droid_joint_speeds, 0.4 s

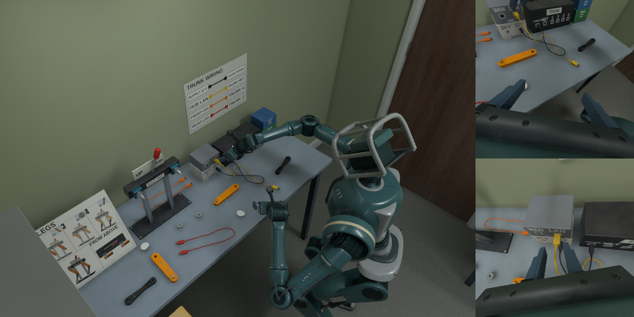R joints 90 25 -91 73 -125 64 61, 695 -144 153, 67 -4 -74, -8 -100 -1, 32. L joints 35 35 -36 134 -124 78 2, 400 41 146, 40 -65 -64, -88 -46 -8, 110. Torso joints 296. Base. Camera 114 1048 1443, 28 -66 -70, -92 -38 -1

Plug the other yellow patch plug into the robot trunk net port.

[0.01, 0.34, 0.01, 0.32, 0.40, -0.36, -0.78, 0.67, 0.01, 0.00, 0.00, 0.00, 0.01, 0.00, 0.01, 0.00, -0.003, 0.000, 0.000, 0.000]
